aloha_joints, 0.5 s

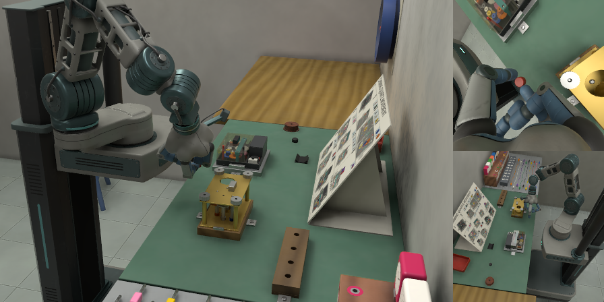R joints 112 -87 17 121 -37 50 89, 296 -134 73, -4 45 -89, 3 -89 -45, 14, tips 0 -41 157, -23 0 98, 0 -8 141, -21 0 124. Torso joints 534. Base. Camera 650 -1205 617, -23 89 -40, 97 26 2
[1.955, -1.510, 0.305, 2.110, -0.647, 0.869, 1.562, 0.09, 0.000, -0.041, 0.157, -0.023, 0.000, 0.098, 0.000, -0.008, 0.141, -0.021, 0.000, 0.124, 0.534, 0.000, 0.000, 0.000]

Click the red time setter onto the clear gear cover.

[1.832, -1.769, 0.252, 2.152, -0.643, 0.724, 1.907, 0.09, 0.000, -0.041, 0.157, -0.023, 0.000, 0.098, 0.000, -0.009, 0.141, -0.021, 0.000, 0.124, 0.534, 0.000, 0.000, 0.000]
